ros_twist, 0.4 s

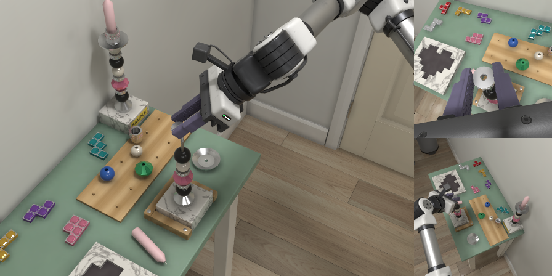R 744 202 275, 65 32 -69, 45 -89 0, 25. Camera 447 782 977, 26 -61 -75, -92 -40 1

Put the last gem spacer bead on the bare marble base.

twist: {linear: {x: -0.008, y: -0.005, z: -0.023}, angular: {x: 0.00, y: 0.00, z: 0.00}}
gripper: {position: 0.019}
